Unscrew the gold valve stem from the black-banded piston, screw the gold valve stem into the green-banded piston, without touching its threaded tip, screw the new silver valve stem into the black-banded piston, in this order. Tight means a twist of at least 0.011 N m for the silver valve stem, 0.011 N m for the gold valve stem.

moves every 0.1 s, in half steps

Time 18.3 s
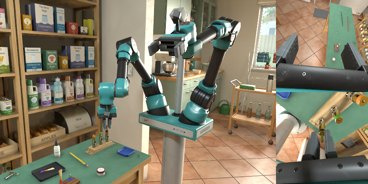C512 R461604515500600500404500470013 L521502438445539427420499560094

hold
hold
hold
R500500500500474500500
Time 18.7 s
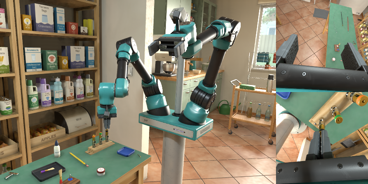C512 R461604515500600500405500470003 L521502438445539427420499560094

R500500500500432500500
R500500500500404500500
R500500500500400500500
R500500500500398500500
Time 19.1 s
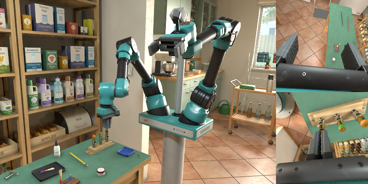C512 R461604515500600500440500420003 L521502438445539427420499560094

R500500500500398498500
R500500500500400498500
R500500500500398500500
R500500500500398500500
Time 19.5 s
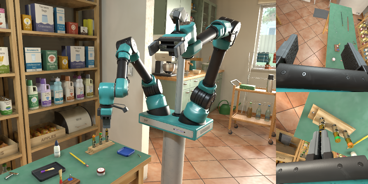C512 R461604515500600500513500401003 L521502438445539427420499560094

R500500500500398500500
R500500500500400500500
R500500500500398500500
R500500500502398500500
